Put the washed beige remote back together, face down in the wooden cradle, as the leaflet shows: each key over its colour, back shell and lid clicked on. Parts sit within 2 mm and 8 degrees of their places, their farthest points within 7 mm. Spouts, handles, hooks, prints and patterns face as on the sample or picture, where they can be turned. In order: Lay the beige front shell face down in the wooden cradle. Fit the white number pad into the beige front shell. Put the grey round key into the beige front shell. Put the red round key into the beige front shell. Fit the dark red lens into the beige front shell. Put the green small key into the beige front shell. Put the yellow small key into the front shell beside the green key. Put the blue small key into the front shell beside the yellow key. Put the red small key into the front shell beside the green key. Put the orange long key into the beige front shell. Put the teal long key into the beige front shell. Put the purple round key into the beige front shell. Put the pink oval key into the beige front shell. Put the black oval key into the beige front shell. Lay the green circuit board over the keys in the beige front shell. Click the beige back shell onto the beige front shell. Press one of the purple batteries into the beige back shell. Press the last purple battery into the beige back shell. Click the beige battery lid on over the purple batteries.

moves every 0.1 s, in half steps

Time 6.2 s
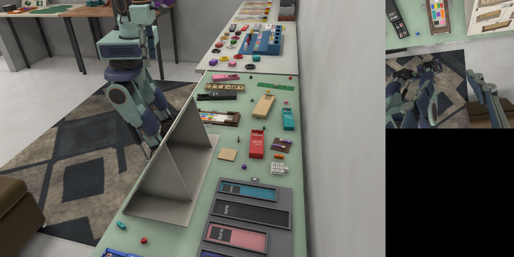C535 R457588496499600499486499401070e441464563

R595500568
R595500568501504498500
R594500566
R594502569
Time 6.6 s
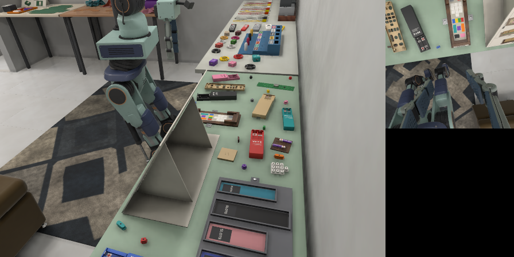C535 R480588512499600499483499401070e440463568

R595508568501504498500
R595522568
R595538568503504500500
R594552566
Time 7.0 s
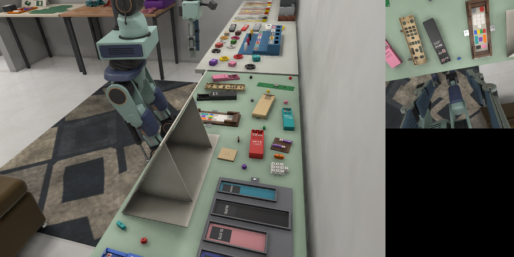C535 R498593525498600500481499402070e449465569

R596566566503502497500
R594578566501504496500
R592582565
R583584557501502498500
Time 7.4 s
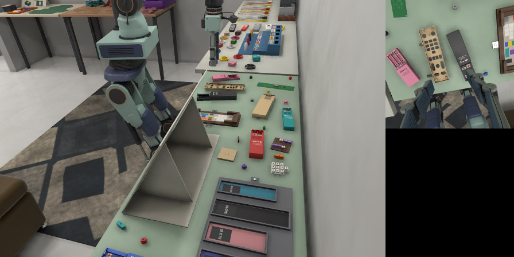C535 R521611542499600500479500402070e470473570

R567582545501502498500
R546574530
R525566517
R510550504
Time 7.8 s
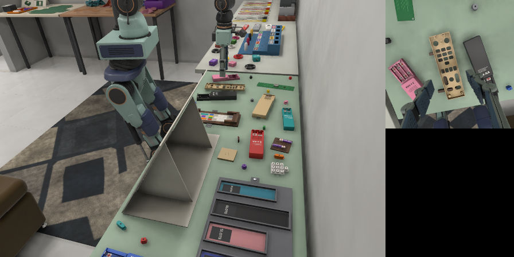C535 R529627548498600500478500402070e486483571

R503536500
R500518497
R498506499
hold
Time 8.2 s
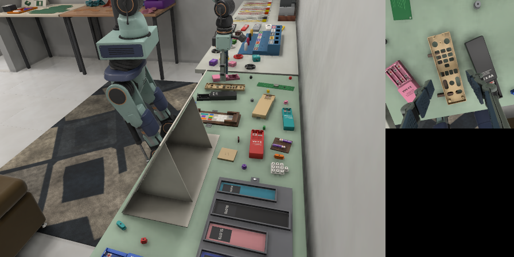C535 R530630547499600501478500402070e489485569

R500500500
hold
R500506500
R503512500
R504520501500502500500
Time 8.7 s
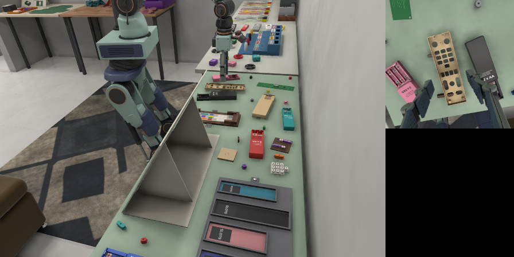C535 R530631547499600501478500402070e490486569

R504526501498502499500
R503530500
R502530501
R503528500
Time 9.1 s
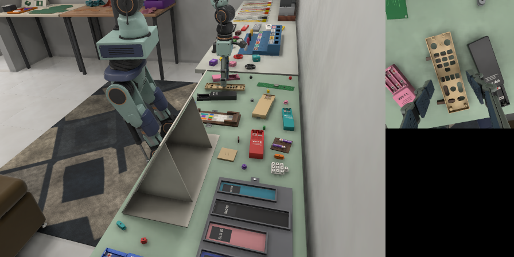C535 R531637548500600500477500403070e494490568

R500524500
R500518500
R500514500
R500510500
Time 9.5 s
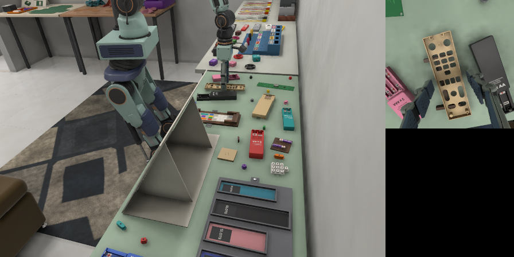C535 R531642548500600500477500403070e496493567

R500506500
hold
hold
R500500500500500500480
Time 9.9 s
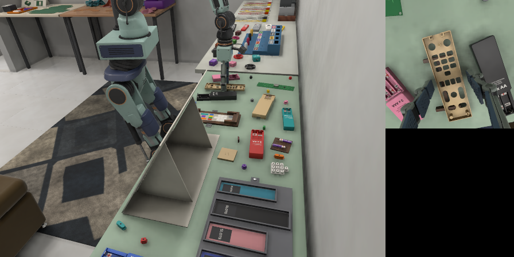C535 R531643548500600500477500403070e497494566

hold
hold
hold
R500500500500500500494
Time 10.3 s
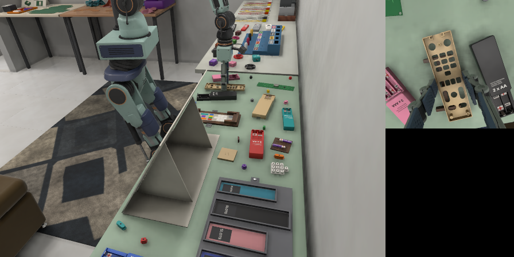C535 R531643548500600500477500403053e497494566

hold
hold
R500490500
R500478500
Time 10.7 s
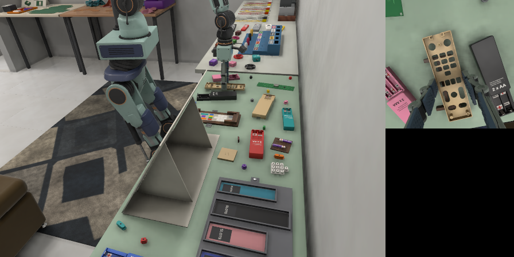C535 R531642548500600500477500403053e496493567

R498464499
R498456496e476472516
R494462479
R487474457
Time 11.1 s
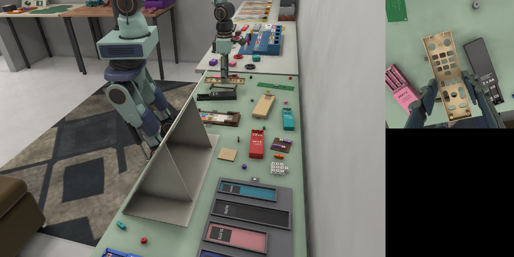C535 R530633545500600500477500403053e491488568

R478486422502502501500
R471496397500504500500
R464500380500504500500
R464500378
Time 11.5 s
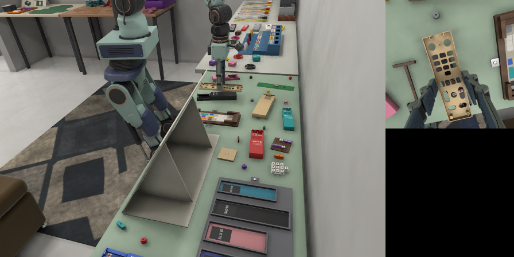C535 R523632522500600501475501403053e488488556

R464500375500502500500
R464500375
R464500378497504500500
R467502389497504500500
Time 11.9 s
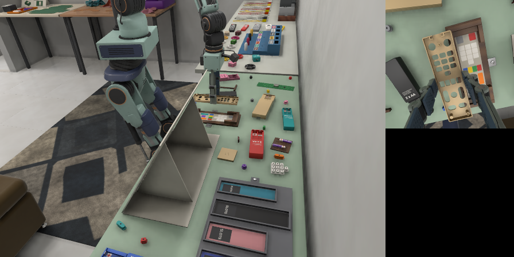C535 R515632495500600501473501404053e484492540

R475508414
R484514443
R493516472
R499516492
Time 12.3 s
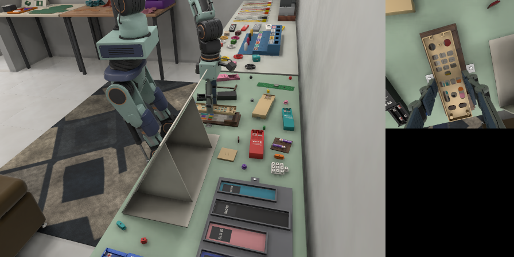C535 R512635485500600500472500404053e483496532

R498514499
R500510500
R500504500
hold
hold
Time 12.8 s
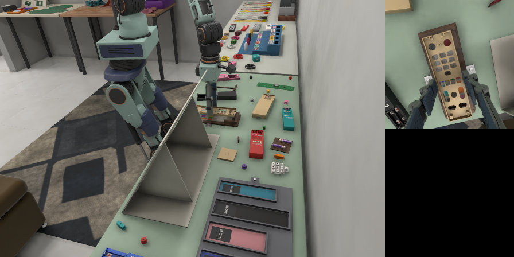C535 R512637485500600500472500404053e483497531

R500506500500502500500
R500514500
R500516500
R500514500
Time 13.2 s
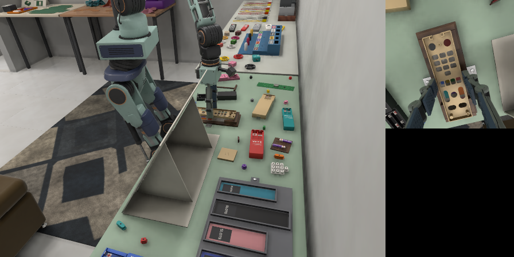C535 R512639485500600500472500404053e484499530

R500510500
R500508500
R500508500
R500508500e508508499
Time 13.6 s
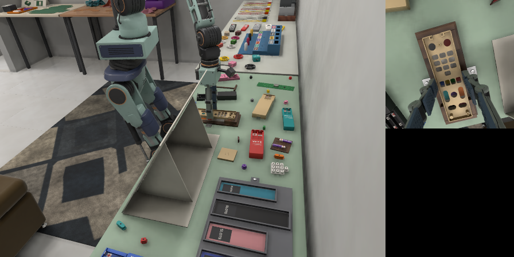C535 R512640485501600499472499404053e484499529

R500508500503500503500e510510501
hold
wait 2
R499504502
R499500502
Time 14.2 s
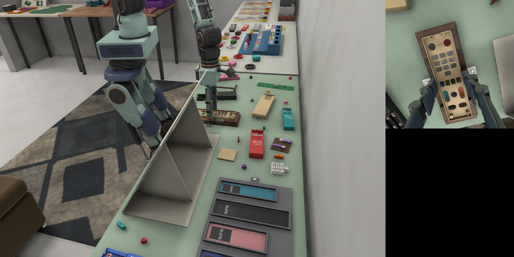C535 R512640485501600499472500404053e485500530

hold
hold
R502502501
hold
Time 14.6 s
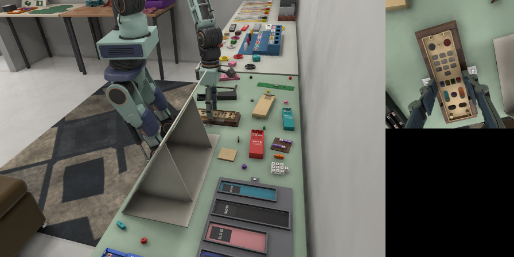C535 R512641485500600500472500404053e485500530

R500504500
R500504500
hold
hold
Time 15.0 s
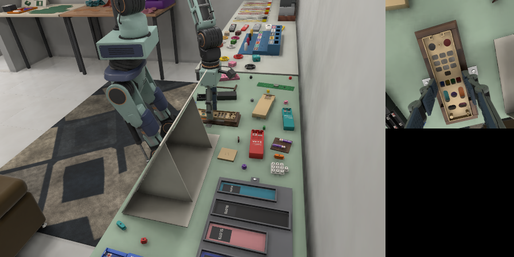C535 R512641485500600500472500404053e485500530

hold
R500502500500500500510
R500502500500500500507
hold
hold
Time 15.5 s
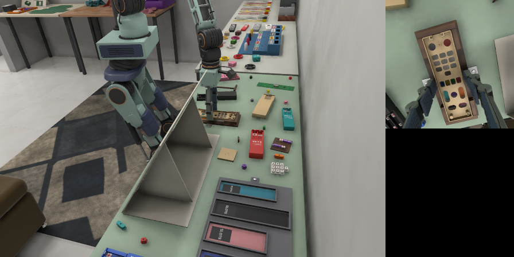C535 R512641485500600500472500404060e485501530

hold
hold
R500490500
R500480500
R499470502
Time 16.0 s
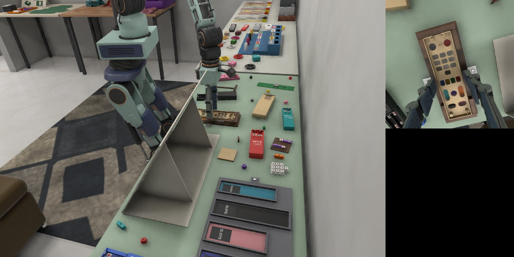C535 R512639485500600500472500404060e485499530

R502464501
R511464496
R523470489
R545482479
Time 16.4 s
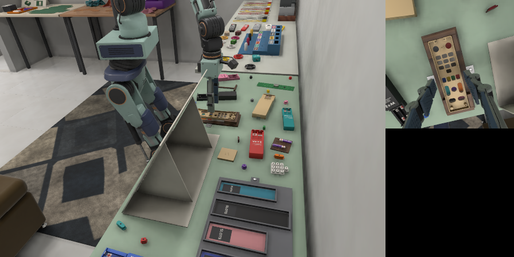C535 R514632484500600500472500404060e484496533

R566494470
R583500463
R587502462
R576500465500500500500
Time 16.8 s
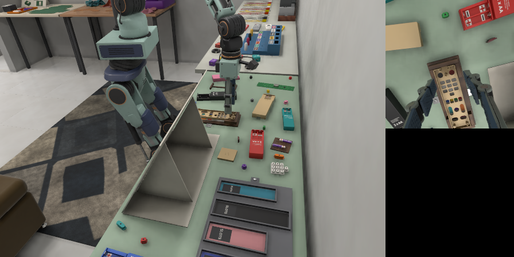C535 R531631476499600501472501404060e491506531

R559500472
R537500482
R518500492
R507500498
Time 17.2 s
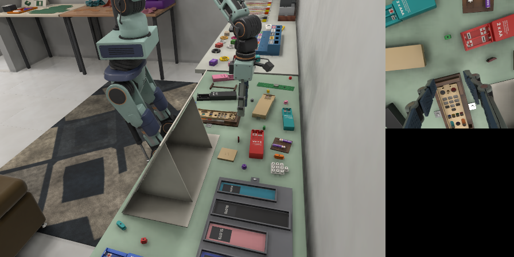C535 R540631472499600501472501404060e494513529

hold
hold
hold
hold
B500497500
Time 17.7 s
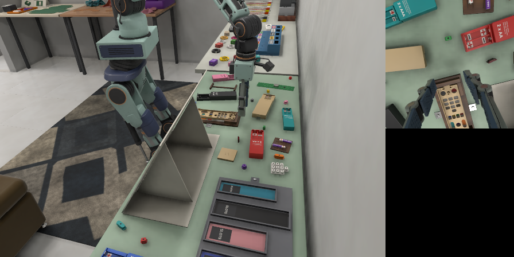C535 R540631472499600501472500404060e494513529

B501493500
B502487500
B503482500
B504477500
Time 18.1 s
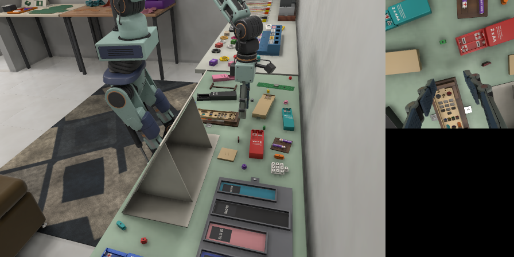C535 R540631468499600500472500404060e494513524

B504474500
B504470500
B505467500
B506465500
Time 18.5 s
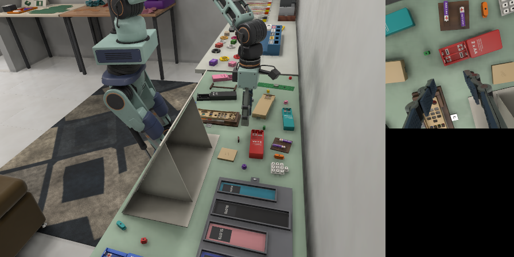C535 R541631454499600501472500404060e495513511

B506465500
B505463500
B505464499
B505466499
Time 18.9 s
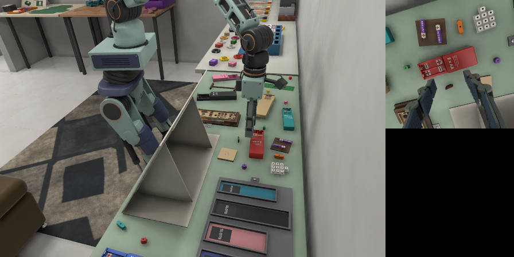C535 R542631438499600501472501404060e496513494

B505468500
B505469500
B504472500
B504477500
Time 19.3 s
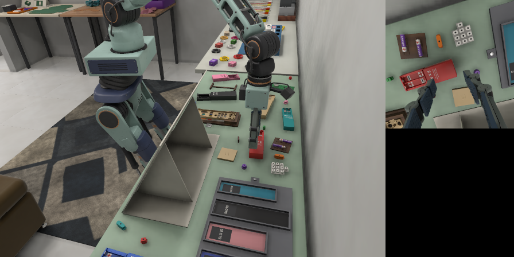C535 R542631424499600501472501404060e496513481

B503481500
B502486500
B501491500
B501496500
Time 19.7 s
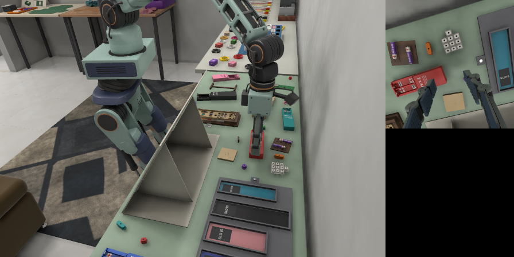C535 R543631418499600501472501404060e497513474

hold
hold
hold
hold
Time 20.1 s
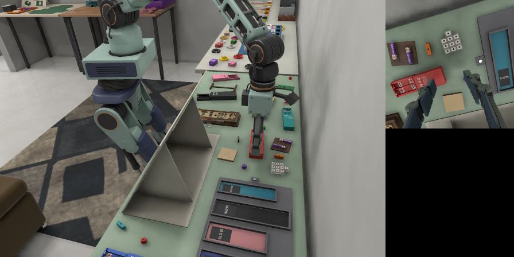C535 R543631417499600501472500404060e497513474

R501500498500504500462
R501500498500510500500
R505500497500526497500
R510500495500542494500
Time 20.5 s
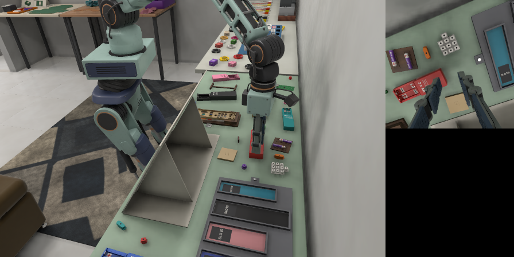C535 R544631417501600501458501409030e497513474

R511500494500558494500
R514500491501570493500
R516500490501574493500
R516500490502576491500
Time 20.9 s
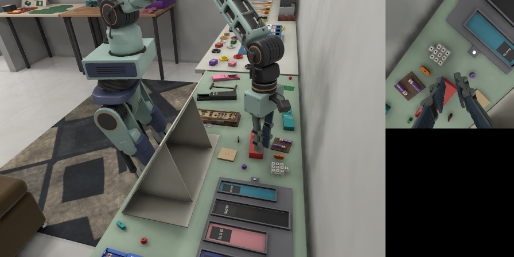C535 R547631415506600499418504443022e499514476

R516500490504578490500
R515500489505576491500
R516502490507576492500
R516502490508578491500
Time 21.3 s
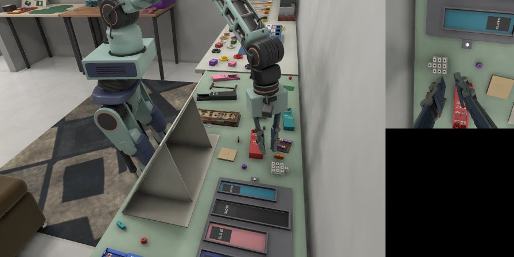C535 R550631413511599498401511498022e501516477

R516500490508578488500
R516498490509578489500
R516500490511578491500
R516500490512576489500
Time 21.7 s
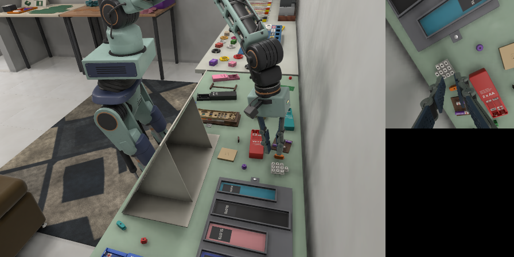C535 R554631410517598497418516554022e503518478

R516500490512576489500
R515498489513576488500
R516500490515576489500
R515502489516576488500e512514508
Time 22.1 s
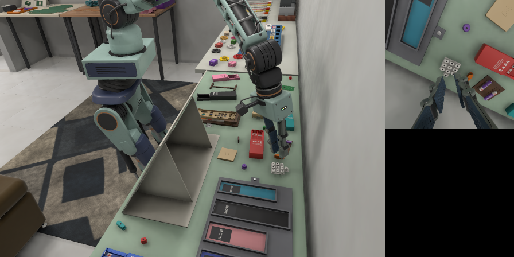C535 R557631408523597495463513592022e504520479

R516502490516574488500
R516504490518570489500
R514510491516562490500
R511518494512548492500
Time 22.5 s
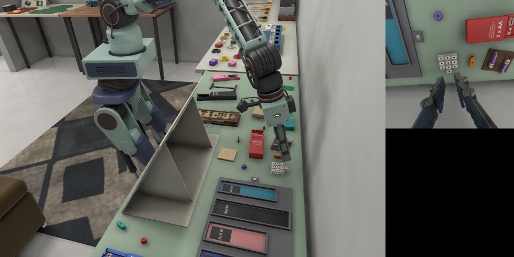C535 R561633406528596494511503599022e506524480

R507520495508530494500
R501520498503514497500
R500516500501506498500
R502512501
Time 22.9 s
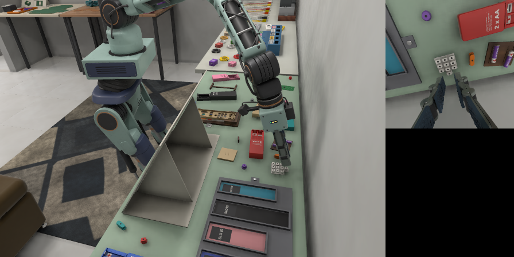C535 R561637406530595494522499598022e506526479

hold
hold
hold
R503510500
R507520501
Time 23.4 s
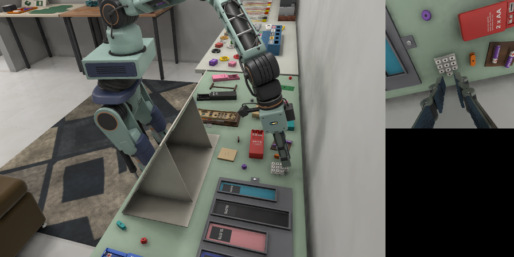C535 R561638406530595494522500598022e507527479

R508526499499498502500
R508524499
R506520500
R503514500
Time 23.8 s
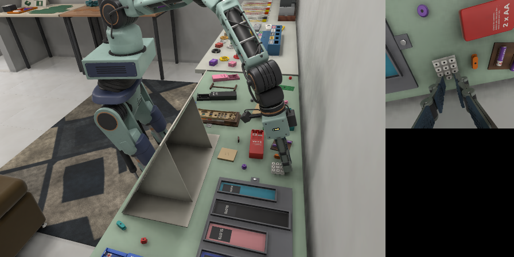C535 R563643406529595493521500598022e507531478

R503508500
hold
hold
R500500500500500500487
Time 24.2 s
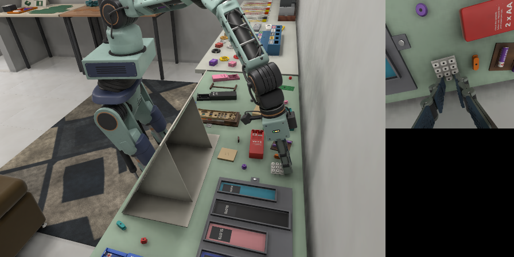C535 R563644406529595493521500598022e507532478

hold
hold
hold
R500500500500500500497
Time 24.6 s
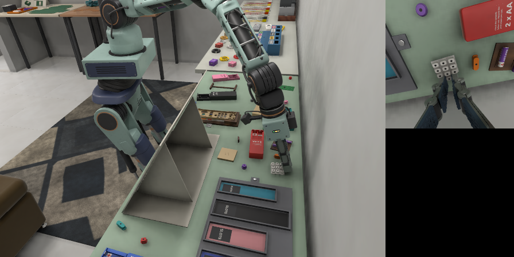C535 R563644406529595493521500598011e507532478

hold
hold
hold
R500488500
R500472500
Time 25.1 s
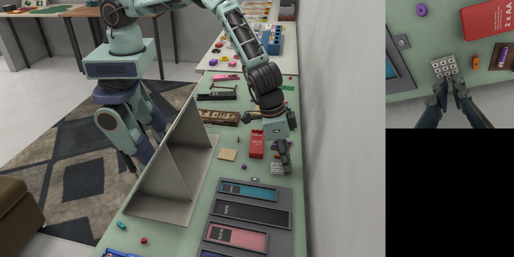C535 R563643406529595493521500598010e507532478

R500456500
R499448502500498500500
R495450509500490500500
R487462521500478500500
